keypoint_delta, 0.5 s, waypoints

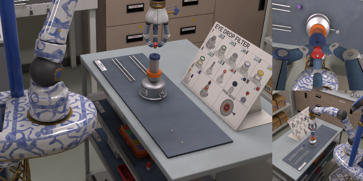R 93 706 1638, 0 100 1, 3 1 -100, 19, tips 0 -17 146, 15 9 146, -16 9 146. Base. Camera 949, 1 49 87, 100 -2 0

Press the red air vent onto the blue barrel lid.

R500518500500501486500500516t500520490i475486483m526483482 B500500500
